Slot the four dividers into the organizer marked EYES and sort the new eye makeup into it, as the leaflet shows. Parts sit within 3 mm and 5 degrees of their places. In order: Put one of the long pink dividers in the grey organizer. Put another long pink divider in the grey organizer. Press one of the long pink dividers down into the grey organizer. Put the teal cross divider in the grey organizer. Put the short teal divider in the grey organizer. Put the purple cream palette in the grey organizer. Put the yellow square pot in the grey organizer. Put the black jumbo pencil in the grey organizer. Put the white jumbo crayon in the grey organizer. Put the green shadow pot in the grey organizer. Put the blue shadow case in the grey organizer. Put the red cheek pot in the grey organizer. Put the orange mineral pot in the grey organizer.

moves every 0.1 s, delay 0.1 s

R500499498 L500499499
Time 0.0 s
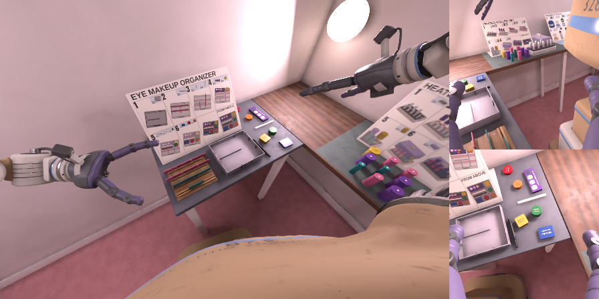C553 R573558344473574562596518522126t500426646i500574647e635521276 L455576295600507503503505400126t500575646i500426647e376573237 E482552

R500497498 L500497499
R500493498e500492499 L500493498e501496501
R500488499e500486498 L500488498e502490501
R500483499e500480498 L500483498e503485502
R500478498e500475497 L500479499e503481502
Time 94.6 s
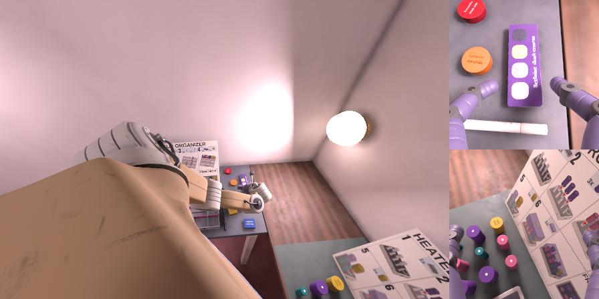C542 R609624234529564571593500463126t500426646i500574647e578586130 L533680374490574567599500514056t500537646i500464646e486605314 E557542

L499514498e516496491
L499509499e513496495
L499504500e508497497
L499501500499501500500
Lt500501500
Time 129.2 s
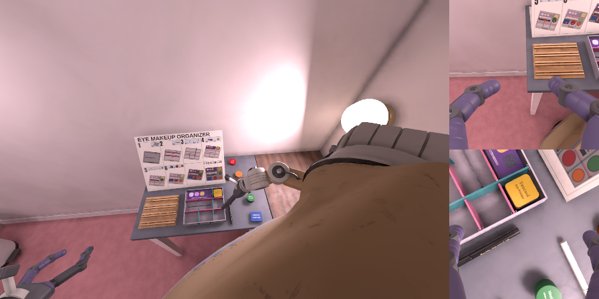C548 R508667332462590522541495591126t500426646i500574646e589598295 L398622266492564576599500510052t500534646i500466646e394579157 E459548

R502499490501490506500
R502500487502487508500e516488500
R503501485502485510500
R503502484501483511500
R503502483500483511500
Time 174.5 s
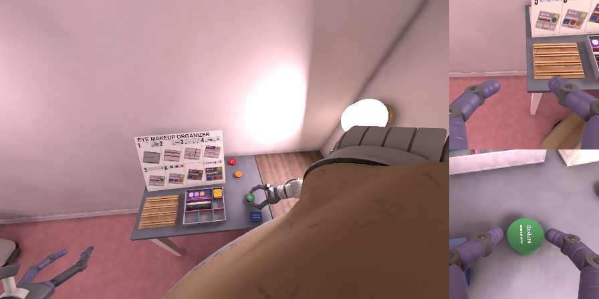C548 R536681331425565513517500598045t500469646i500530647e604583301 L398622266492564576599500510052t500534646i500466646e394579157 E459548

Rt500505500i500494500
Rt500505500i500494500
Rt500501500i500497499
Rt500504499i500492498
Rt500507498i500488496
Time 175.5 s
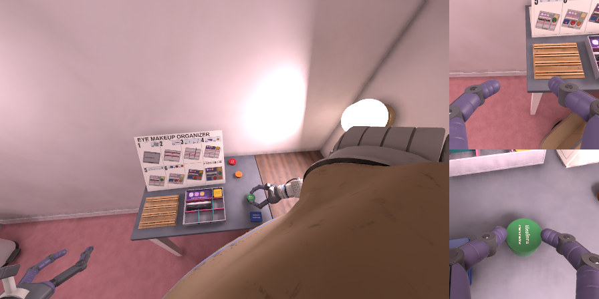C548 R536678331425565513517500598036t500473646i500526646e605582301 L398622266492564576599500510052t500534646i500466646e394579157 E459548

R483473496500501500500
R467477493500502501500
R453485490500503501500
R444491489500503501500
R442495489500503500500
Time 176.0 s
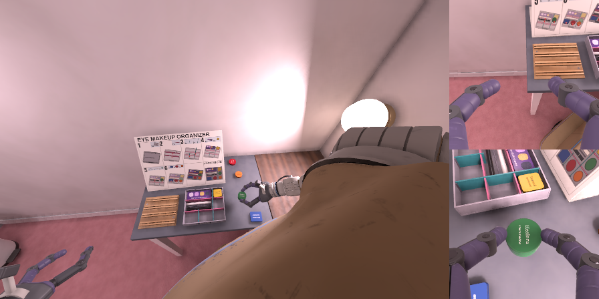C548 R517668328425564516521500598036t500473646i500526646e606582301 L398622266492564576599500510052t500534646i500466646e394579157 E459548

R447499489500502500500
R452502490500502500500
R463503492500502500500
R475502494
R488500497
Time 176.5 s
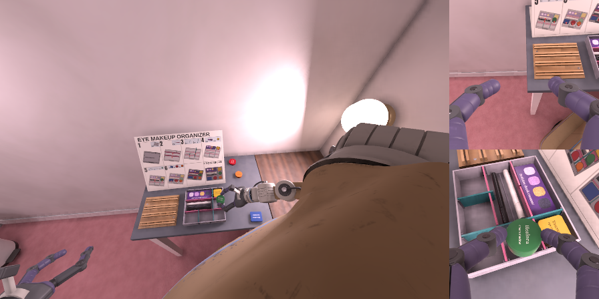C548 R496669325426565519524500597036t500473646i500525646e595594297 L398622266492564576599500510052t500534646i500466646e394579157 E459548

hold
hold
R501499500
R501500499
R501504500
R501509500
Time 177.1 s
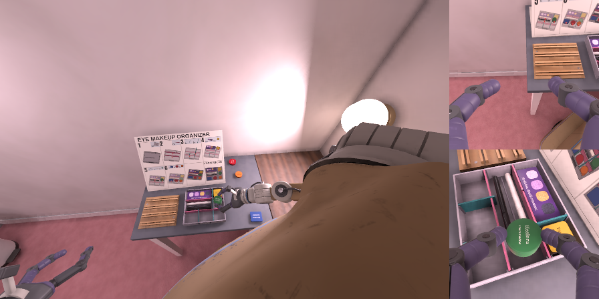C548 R494670324426565519524500597036t500473646i500526646e593595297 L398622266492564576599500510052t500534646i500466646e394579157 E459548

R501512500
R501513500
R501511500
R501507500t500507498i500490497
R501503499t500502499i500496499
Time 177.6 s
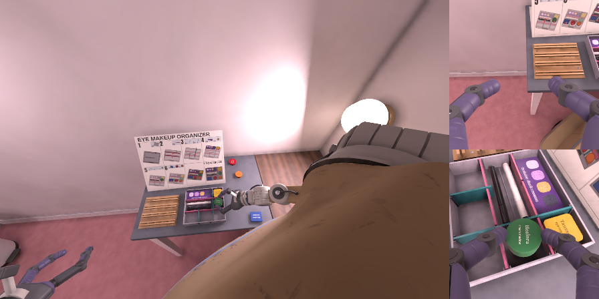C548 R494676324426565519524500597036t500473646i500526646e590598296 L398622266492564576599500510052t500534646i500466646e394579157 E459548

R501500499t500499500i500501500
Rt500497500i500503500
Rt500495500i500505500
Rt500496500
Rt500498500i500503500
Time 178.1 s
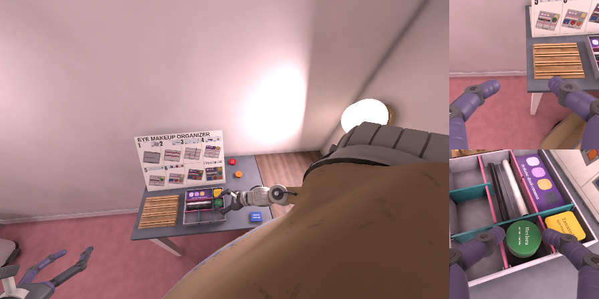C548 R495677324426565519525500597042t500470646i500528647e589598295 L398622266492564576599500510052t500534646i500466646e394579157 E459548

Ri500502500
hold
hold
R502492499
R506484498500499500500t500495500i500505500
R518482495500497500500
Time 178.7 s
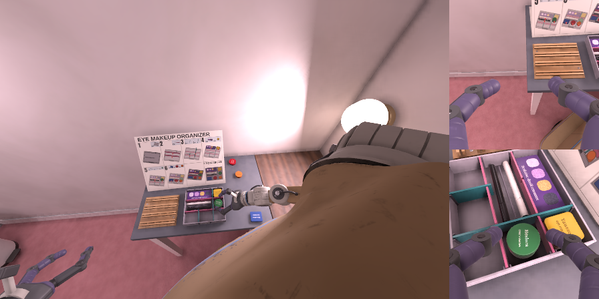C548 R495675324426565519524500597047t500468646i500532647e590598295 L398622266492564576599500510052t500534646i500466646e394579157 E459548

R530485491500496500500e527477507
R541487488500494501500
R547489486500493501500
R551492486500493501500
R551495485500493501500
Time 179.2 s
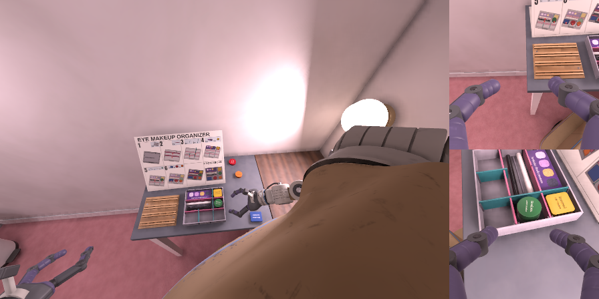C548 R516668318425565511514500599056t500463646i500536647e606582299 L398622266492564576599500510052t500534646i500466646e394579157 E459548

R550499485500492501500
R549502486501492500500
R546504487501493500500
R540504488500494500500
R529503491500496500500
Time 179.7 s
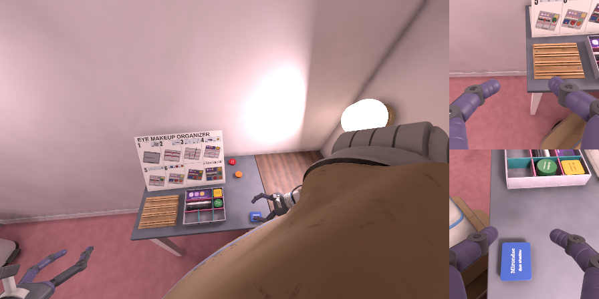C548 R537669312424565502503500600057t500463646i500536647e613572300 L398622267492564576599500510052t500534646i500466646e394579157 E459548

R521502493500497500500
R511500496
hold
hold
hold
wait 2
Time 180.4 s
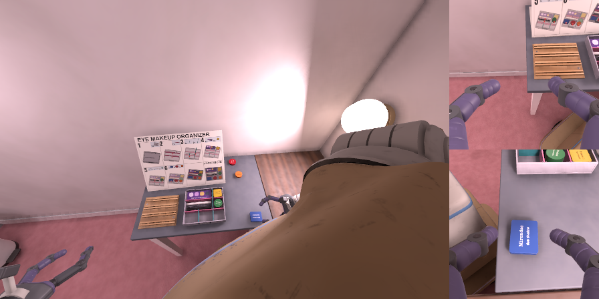C548 R545670310424565499499500600057t500463646i500536647e614569300 L398622267492564576599500510052t500534646i500466646e394579157 E459548

hold
R499499499
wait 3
R501506499
R501513499
R500519499
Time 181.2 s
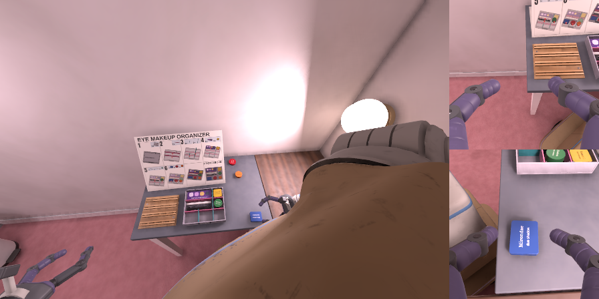C548 R544672309424564499499500600057t500463646i500536647e613572299 L398622266492564576599500510052t500534646i500466646e394579157 E459548

R500522499
R500521499500500500500
R500517499
R501514499
R500510499
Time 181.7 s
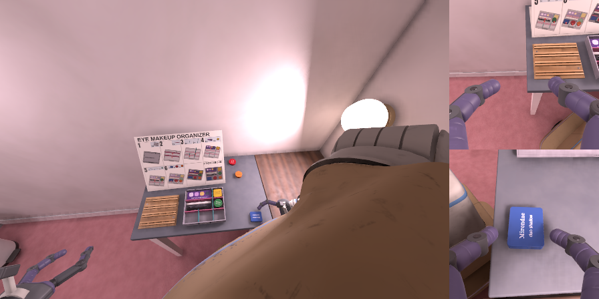C548 R544682309423564499499500600057t500463646i500536647e608581297 L398622266492564576599500510052t500534646i500466646e394579157 E459548

R500505500
hold
hold
Rt500505500i500495500
hold
hold
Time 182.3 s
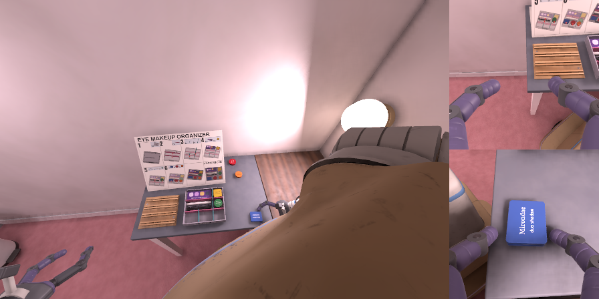C548 R544684309423564499499500600056t500463646i500536646e607582297 L398622267492564576599500510052t500534646i500466646e394579157 E459548

Rt500505500i500495500
Rt500505500i500495500
Rt500505500
Rt500505500i500495500
Rt500505500i500495500
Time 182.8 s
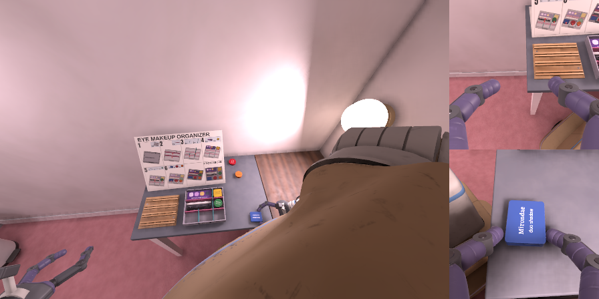C548 R544684309423564499499500600044t500470646i500531647e607582297 L398622267492564576599500510052t500534646i500466646e394579157 E459548

Rt500505500i500495500
Rt500502500i500499500
Rt500505498i500493498
Rt500510497i500485496
R501498500t500514496i500479494
R501491499
R500481499t500514496
R501473499
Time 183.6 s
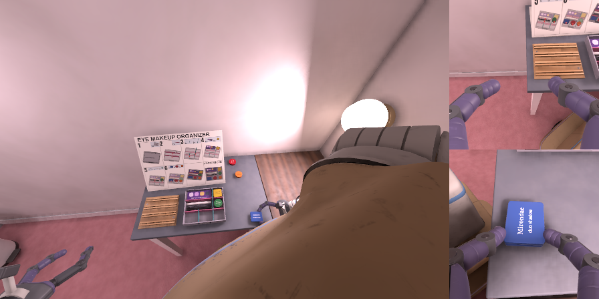C548 R544682309424564499499500600039t500473646i500528646e608581297 L398622266492564576599500510052t500534646i500466646e394579157 E459548

R499469500e514474510
R491470499
R481475498500499501500
R466484499
R453492499500498501500
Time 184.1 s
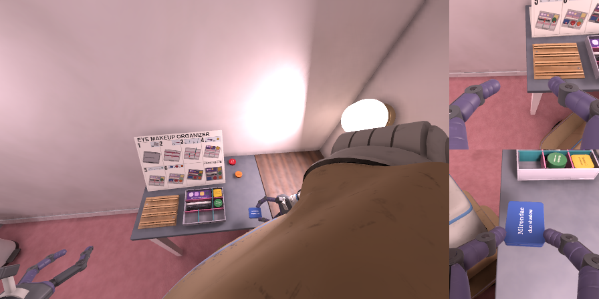C548 R539668309424565499498500600038t500473646i500528646e613570301 L398622267492564576599500510052t500534646i500466646e394579157 E459548

R445496498
R444496498500498500500
R444496498
R443497498500498500500
R444498499500498500500
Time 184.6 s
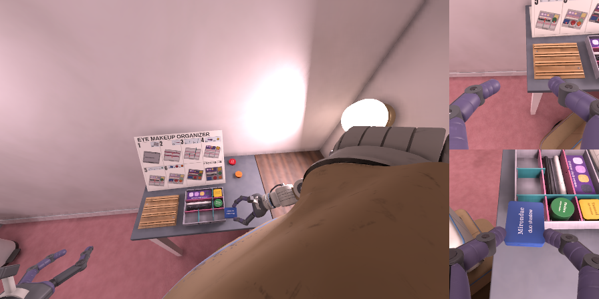C548 R511667309423564497496500600038t500473646i500528646e606582301 L398622266492564576599500510052t500534646i500466646e394579157 E459548

R444498498500498500500
R444498498500498500500
R445499498
R449499498500498499500
R455499499
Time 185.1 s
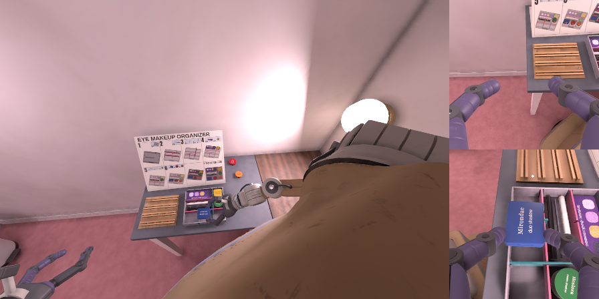C548 R481667308423564494493500600038t500473646i500528646e587597302 L398622266492564576599500510052t500534646i500466646e394578157 E459548

R465499499500499500500
R477498499e479505505
R489498499e488501505
Re495500502
R501499500
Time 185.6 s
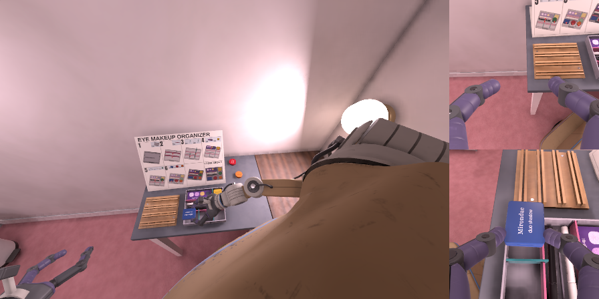C548 R468667308424564493491500600038t500473646i500528646e574603304 L399622266492564576599500510052t500534646i500466646e394579157 E459548

hold
hold
hold
R502499500
hold
R502499500
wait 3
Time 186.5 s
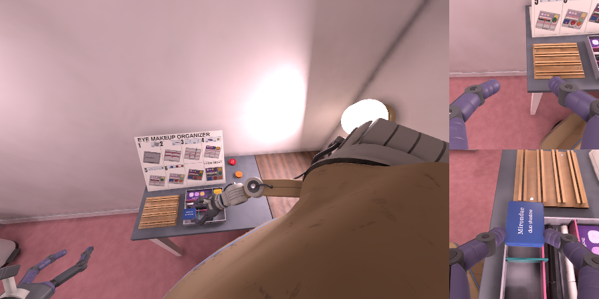C548 R468668308424564493491500600038t500473646i500528646e574603303 L398622266492564576599500510052t500534646i500466646e394579157 E459548

R500500499500499497500
R500501499501499494500
R499502499501500490500
R499503500501500487500
R498504500501499484500
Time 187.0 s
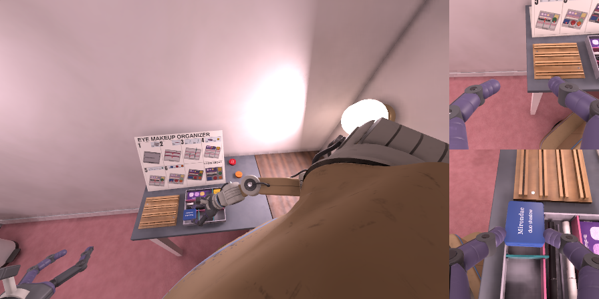C548 R468669308431572494491500600038t500473646i500528646e571603305 L398622266492564576599500510052t500534646i500466646e394579157 E459548

R497504499502499482500
R497505499502500482500
R498504500502500482500
R499503500502499485500
R498503500501499488500
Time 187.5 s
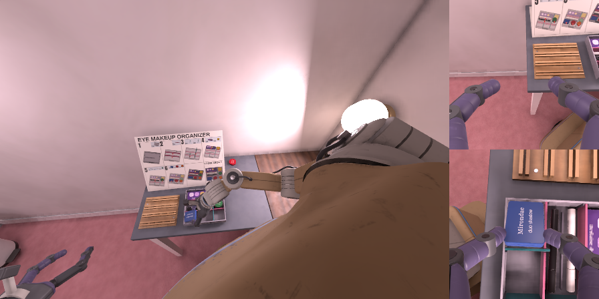C548 R467672308457590496490499599038t500473646i500528646e555604308 L399622266492564576599500510052t500534646i500466646e395579157 E459548

R498505499500500492500
R498506499500500496500
R498506499
R498506500t500510497i500485496
R499504500t500503499i500495499
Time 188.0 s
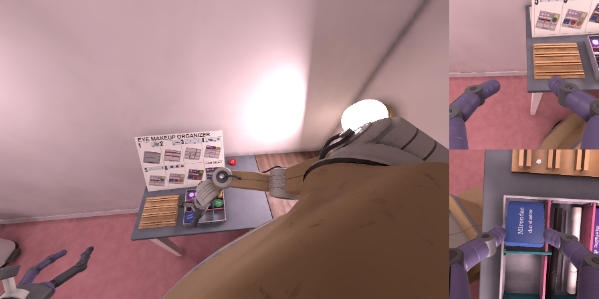C548 R466676308464593496489500599039t500473646i500528646e549604308 L399622266492564576599500510052t500534646i500466646e395579157 E459548

Rt500499500i500501500
Rt500497500i500503500
Rt500495500i500505500
Rt500496500
hold
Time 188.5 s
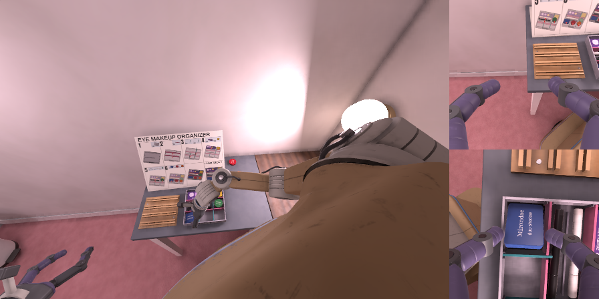C548 R465677308464593496489500599047t500468646i500531646e548604308 L399622266492564576599500510052t500534646i500466646e395579157 E459548

Rt500498500
hold
hold
hold
R501493500
R501488498500500499500t500494500i500507500
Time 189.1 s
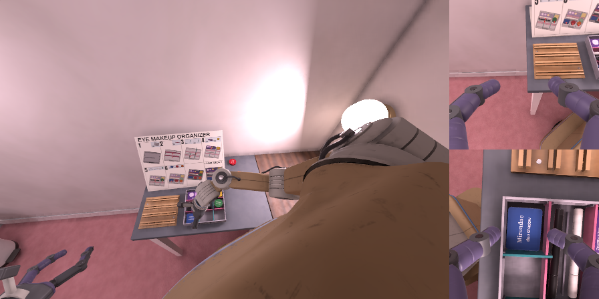C548 R465677308464593496489500599051t500466646i500533646e548604308 L399622266492564576599500510052t500534646i500466646e395579157 E459548

R501489492499500496500t500482500i500519500
R500493484498500494500t500471500i500529500
R500496478497500491500t500466500i500533500
R500496474497500490500t500478500
R500496473497500489500t500489500i500514500
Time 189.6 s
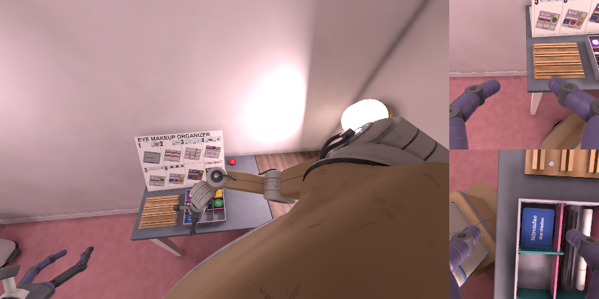C548 R465673302471596494489503599106t500438647i500560647e543605305 L399622266492564576599500510052t500534646i500466646e395579157 E459548

R500496474497500489500t500497500i500505500
R501496478497500490500t500498500
R501496482498500492500
R501498490e487499489
hold
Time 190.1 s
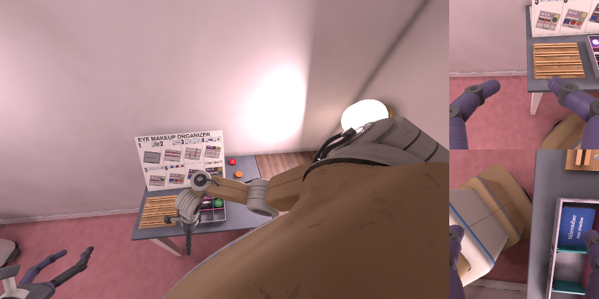C548 R466672290487599489491510599126t500425646i500574647e530604297 L399622266492564576599500510052t500534646i500466646e395579157 E459548

R502499499
hold
hold
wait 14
R501500500
R501505500
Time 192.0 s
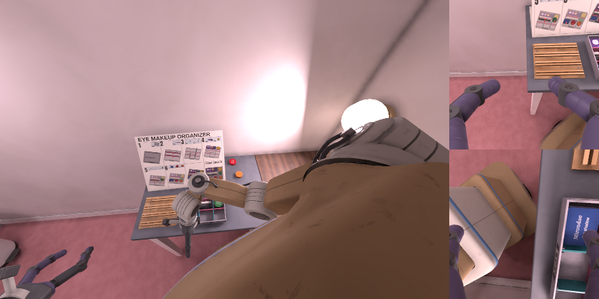C548 R466671289489599489491510599126t500425646i500574647e529605295 L399622266492564576599500510052t500534646i500466646e395579157 E459548

R502510501
R502513500
R501513500
R501510500
R501506500
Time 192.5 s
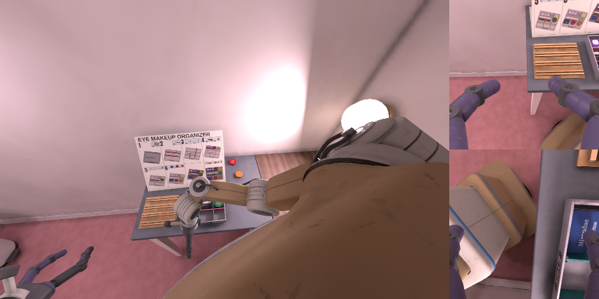C548 R466678289489599489491510599126t500425646i500574647e531604297 L399622266492564576599500510052t500534646i500466646e395579157 E459548

hold
R502501500
R501500501499500500500
R499500501
hold
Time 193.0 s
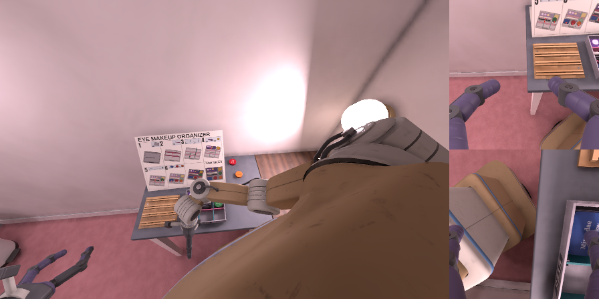C548 R465679290489599490491509599126t500425646i500575646e531604298 L399622266492564576599500510052t500534646i500466646e395579157 E459548

R500500500i500498501
R501498500i500497501
R501495500
R501492499
R502489499i500499500
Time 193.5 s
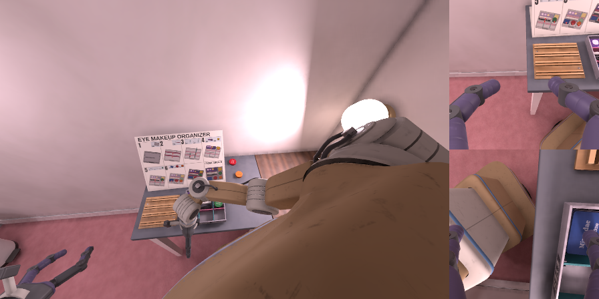C548 R465677290489599489491510599126t500425646i500573647e530604297 L399622266492564576599500510052t500534646i500466646e395579157 E459548

R502487499i500501500
R501487500
R501492500
hold
hold
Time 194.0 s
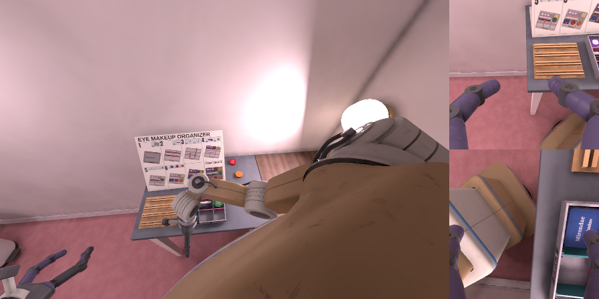C548 R465673290489599489491510599126t500425646i500574647e529604296 L399622266492564576599500510052t500534646i500466646e395579157 E459548

hold
Re498498505
Re496495512
Re495493518
R502496501e495492517
R502488502e495494511
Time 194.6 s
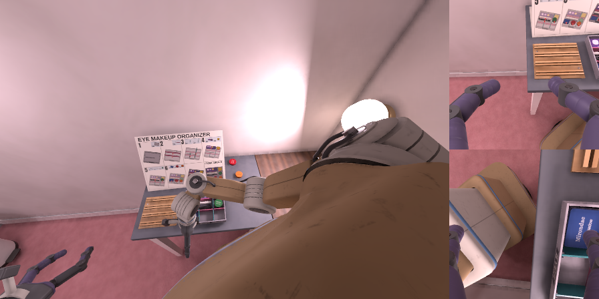C548 R465673290489599489491510599126t500425646i500574647e528603300 L399622266492564576599500510052t500534646i500466646e395579157 E459548

R501478506500501503500e498492519
R506474515500504507500e511489536
R512472525500506511500e528491539
R516470532500507514500e542499526
R517467536501508516500
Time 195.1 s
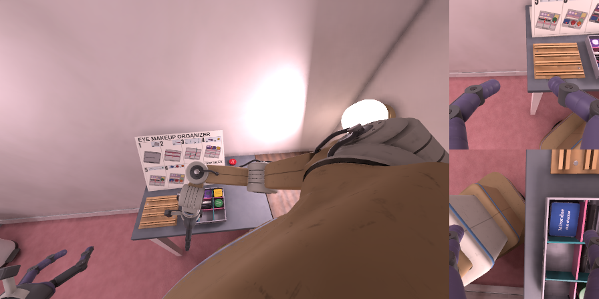C548 R467663296479597491495508600126t500425646i500574647e533599312 L399622266492564576599500510052t500534646i500466646e395579157 E459548

R517466537502509517500
R515465537503509517500
R515463539503509518500
R515463539504508518500
R516460540505508518500
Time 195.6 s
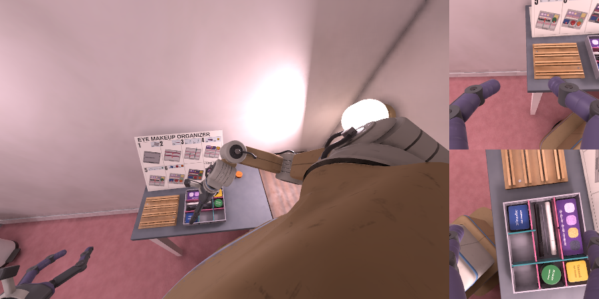C548 R473646314451587500508505600126t500425646i500574647e559598319 L399622266492564576599500510052t500534646i500466646e394578156 E459548

R516460538505508518500
R514462536505508517500
R512466532505507515500
R509474524505505511500
R506481516504503508500
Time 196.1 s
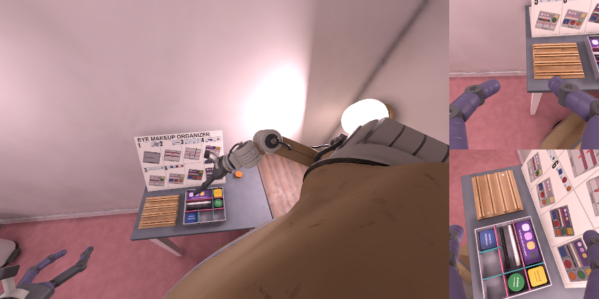C548 R479627333430570514520502598126t500425646i500574647e582592318 L398622266492564576600500510052t500534646i500466646e394578156 E459548

R503490508502502504500
hold
R501498500
hold
hold
hold
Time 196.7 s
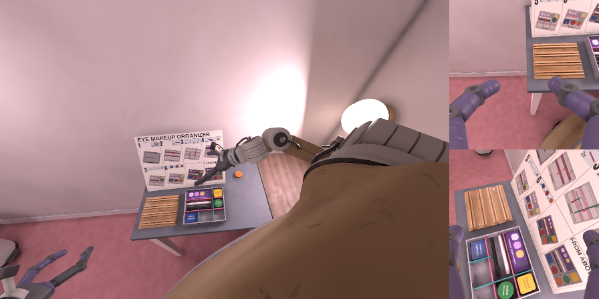C548 R481622338426564518524500597126t500425646i500574647e586590316 L398622266492564576599500510052t500534646i500466646e394578157 E459548

R499498499e500498503
R498498499e503489511
Re507480519
R502499500e509476521
R503500500e507481515
R503500500e504490507
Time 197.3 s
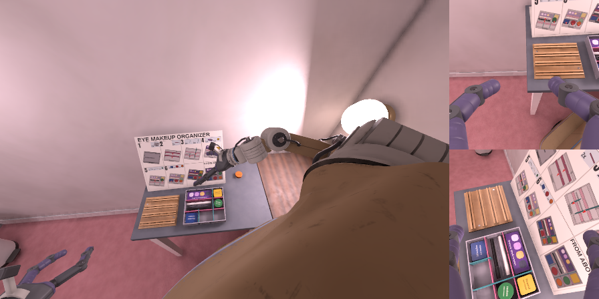C548 R480622338426565518524500597126t500425646i500574647e589582324 L398622266492564576599500510052t500534646i500466646e394579156 E459548

R502499499
hold
hold
hold
hold
R508503501500502500500t500511500i500489500
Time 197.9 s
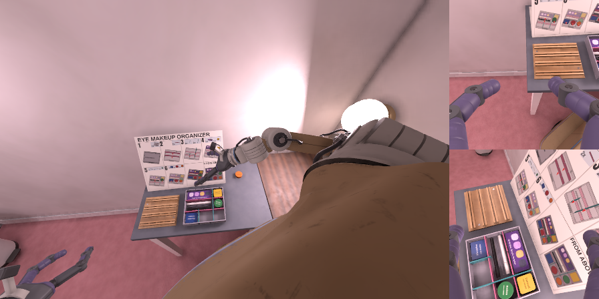C548 R481622338426564518524500597126t500425646i500574647e590581324 L398622266492564576599500510052t500534646i500466646e394579157 E459548

R517507503500504500500t500512500i500488500
R528513504500506500500t500511499i500490499
R535517506500508501500t500507499i500491499
R540520507501510501500t500506500i500490500
R543521508501510500500t500506500i500489500
